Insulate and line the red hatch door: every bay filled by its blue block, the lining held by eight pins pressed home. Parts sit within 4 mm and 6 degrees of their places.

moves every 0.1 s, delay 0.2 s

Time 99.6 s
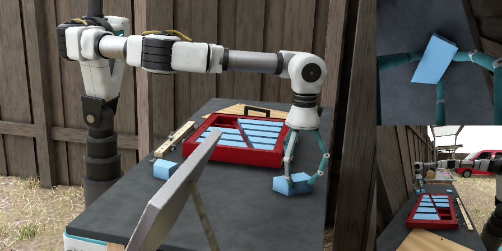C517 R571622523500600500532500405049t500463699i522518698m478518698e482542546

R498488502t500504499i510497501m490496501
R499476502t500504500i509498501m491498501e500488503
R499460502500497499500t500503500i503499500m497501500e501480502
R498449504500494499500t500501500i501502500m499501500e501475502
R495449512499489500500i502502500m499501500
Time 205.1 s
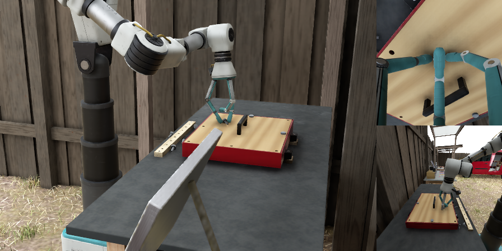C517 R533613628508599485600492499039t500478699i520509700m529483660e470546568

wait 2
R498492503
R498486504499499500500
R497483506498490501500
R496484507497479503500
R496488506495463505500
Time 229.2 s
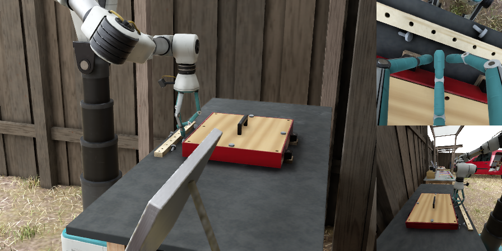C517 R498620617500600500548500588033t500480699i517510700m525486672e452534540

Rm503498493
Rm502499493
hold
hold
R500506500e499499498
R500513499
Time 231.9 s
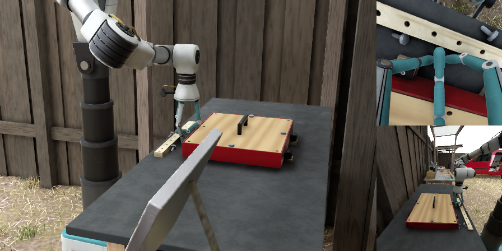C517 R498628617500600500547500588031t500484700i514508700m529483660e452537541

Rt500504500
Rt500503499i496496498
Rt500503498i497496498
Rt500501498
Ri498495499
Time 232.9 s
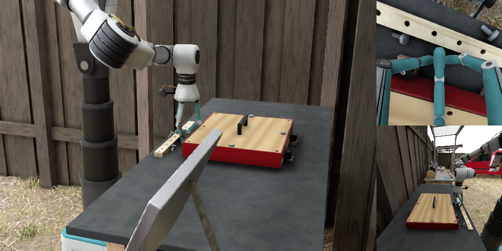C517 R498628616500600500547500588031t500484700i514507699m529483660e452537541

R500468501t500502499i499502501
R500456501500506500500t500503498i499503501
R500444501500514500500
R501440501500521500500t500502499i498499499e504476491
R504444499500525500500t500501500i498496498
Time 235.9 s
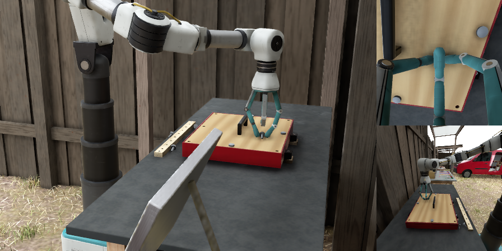C517 R558614590499600500579501438031t500484700i514508699m529483660e473530557

Rt500497499i504502500
Ri504502500
Rt500496500
Ri501501500
R500499501
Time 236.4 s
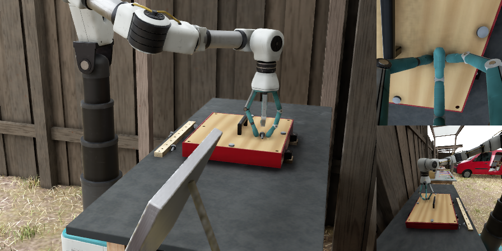C517 R558614590500600500579501438037t500481699i518510699m529483660e473530557

hold
hold
Rt500501500
hold
hold
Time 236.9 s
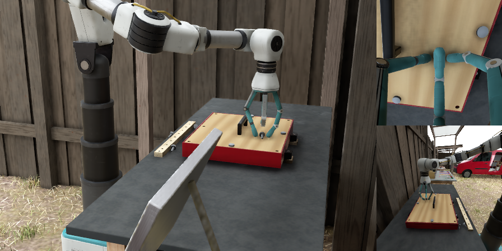C517 R558614589500600500579501438039t500478700i519511699m529483660e473530557

R499492502t500501500
R499486504500498500500
R500482505499490500500t500499500
R500483507498479501500t500499500
R500487507496463502500
R500491508495450502500e510486505
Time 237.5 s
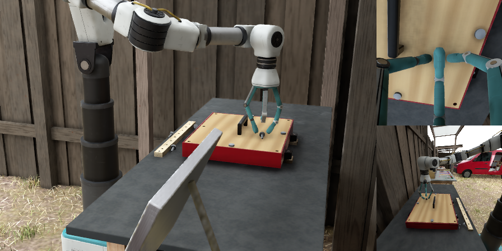C517 R558609590500600499584500446039t500478700i519511699m529483660e474528557

R500494507494442504500e512484507
R500495506494439505500e513484508
R500496506494438507500e513485510
R500496506494437508500
R500496507494437509500
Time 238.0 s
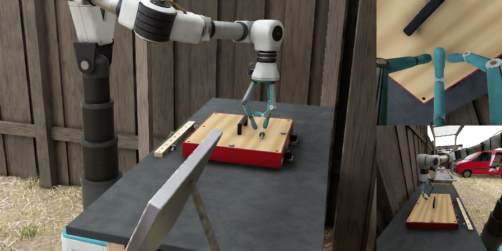C517 R559607592498600491598504518039t500478700i519511699m529483660e478522559

R500497507494437510500
R501497507494438511500
R501497508495438513500e512487514
R500497507495438514500e514486515
R500497508495439515500
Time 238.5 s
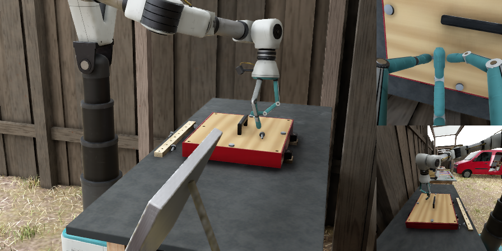C517 R559606594496598479541520589039t500478700i519511699m529483660e482517564

R500498507495439517500
R500498508495439518500
R500499508496439519500
R500499507496441519500e510492516
R500502506497451517500e509494516
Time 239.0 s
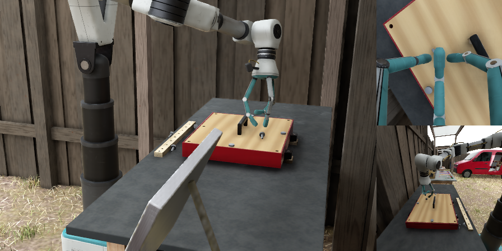C517 R559606596495595469455525586039t500478700i519511699m529483660e487513570

R500506506497462514500e507497515
R500506505498477509500
R500503503499488504500
hold
hold
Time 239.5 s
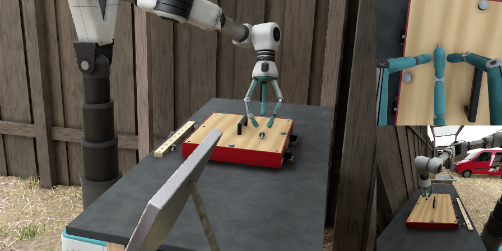C517 R559608597495593464422518559039t500478700i519511699m529483660e489511575

hold
hold
Rm489506512
Rm487507513
Rm489506511
Rm493504508
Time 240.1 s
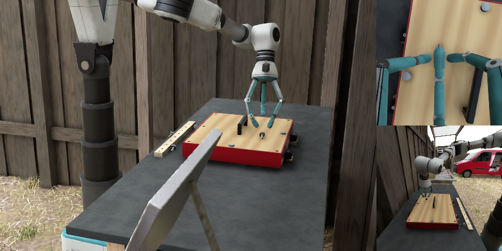C517 R560608597495593464421518558034t500478700i519511699m523487667e489511575

Rm495503507
Rm496503506
Rm496502506
Rm496502506
Rm496502506
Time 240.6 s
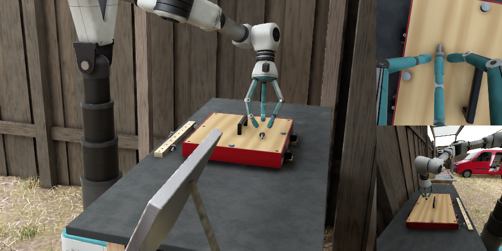C517 R559608597495593464421518558026t500478700i519511699m512493681e489511575

Rm496503506
Rm495503506
Rm495503505
Rm495503505
Rm495503505
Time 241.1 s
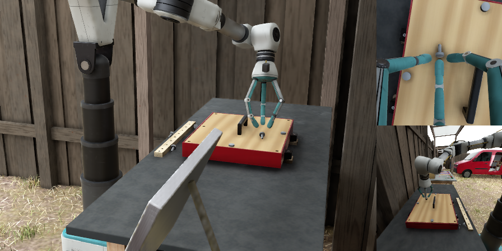C517 R559608597495593464421518558020t500478700i519511699m504498691e489511575

Rm496502504
hold
R498498501
hold
hold
hold
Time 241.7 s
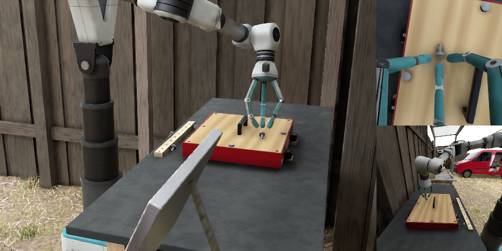C517 R559607597495593464421518558018t500478700i519511699m498501698e489511574

R499504500500499500500
R499510498500498500500
R498513497
R499512496
R499511497
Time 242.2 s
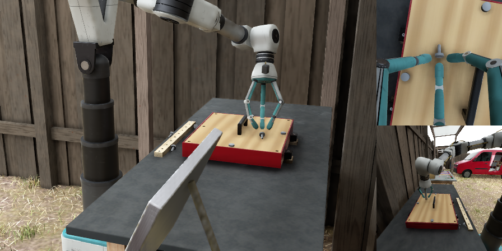C517 R559610596496593464420518557018t500478700i519511699m498501698e489513574

R499510497
hold
hold
hold
hold
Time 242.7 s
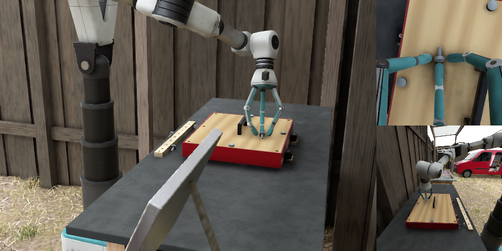C517 R559614595496593464420518557018t500478700i519511699m498501698e488515574

R499499501t500506500i495497500
hold
Rt500505500
Ri498499500
Ri498499500
Rt500502499i497498500
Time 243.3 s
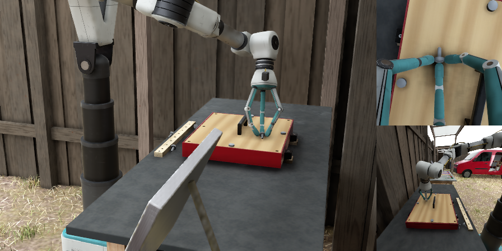C517 R559614595496593464420518557011t500484700i515508699m498501698e488515574

Rt500503499i496498500
Rt500504499i496497500
Ri496496500
Rt500503500i496495499
Ri497494497
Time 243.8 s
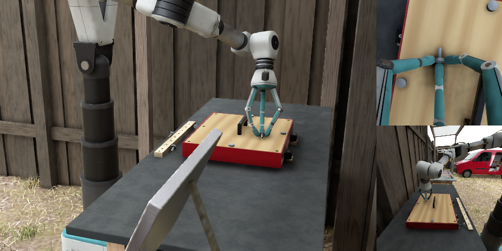C517 R559614595496593464420518557010t500485699i513509701m498501698e488515574

hold
hold
hold
R499493502
R500485504
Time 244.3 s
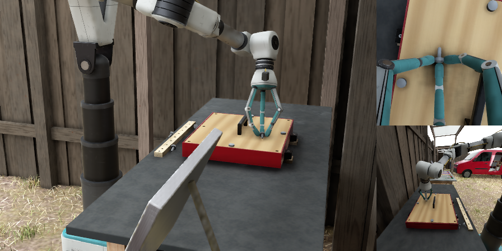C517 R559614595496593464420518557010t500484700i513507699m498501698e488515574

R500474504502501497500
R499468504505503495500
R493469501508505492500
R484475496511507489500
R468482490518510484500e454492427
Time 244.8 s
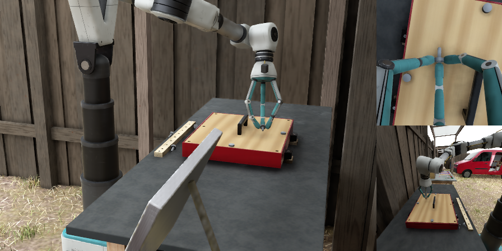C517 R559605596499595468422519560010t500484700i513507699m498501698e487510568

R451488485524513479500e428500409
R438492481531516476500e400511401
R429496481535518475500
R426497481538519476500
R425499481541519477500
